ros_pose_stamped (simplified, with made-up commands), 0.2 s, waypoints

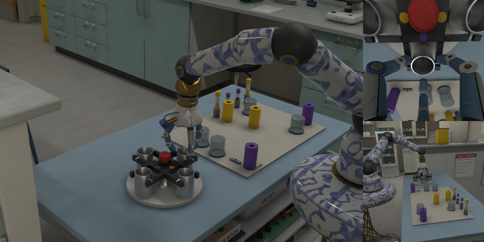R 492 239 91, 2 -1 -100, 86 -51 2, 58, tips 0 -35 146, 32 18 147, -33 19 147. Base. Camera -310 1124 764, 61 -66 -44, -72 -69 3
pose: {position: {x: 0.4925, y: 0.2392, z: 0.0907}, orientation: {x: 0.869, y: 0.496, z: 0.004, w: 0.008}}
gripper: {position: 0.0576}
thumb: {thumb_x: 0.0000, thumb_y: -0.0353, thumb_z: 0.1464}
index: {index_x: 0.0318, index_y: 0.0185, index_z: 0.1468}
middle: {middle_x: -0.0332, middle_y: 0.0192, middle_z: 0.1469}
base: {forward: 0.0000, left: 0.0000, turn_left: 0.000}

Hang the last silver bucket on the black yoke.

pose: {position: {x: 0.4917, y: 0.2385, z: 0.0939}, orientation: {x: 0.868, y: 0.496, z: 0.004, w: 0.009}}
gripper: {position: 0.0625}
thumb: {thumb_x: 0.0000, thumb_y: -0.0403, thumb_z: 0.1473}
index: {index_x: 0.0338, index_y: 0.0199, index_z: 0.1473}
middle: {middle_x: -0.0329, middle_y: 0.0187, middle_z: 0.1468}
base: {forward: 0.0000, left: -0.0001, turn_left: 0.000}
